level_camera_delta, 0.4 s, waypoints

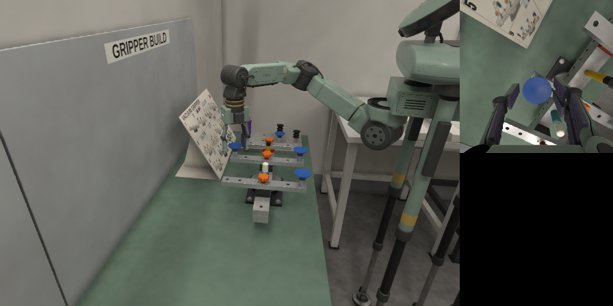R 13 457 969, 0 100 0, 94 0 35, 62. Base. Camera 644, -1 45 89, 100 1 0

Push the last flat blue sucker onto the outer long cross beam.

R504463506 B500500500
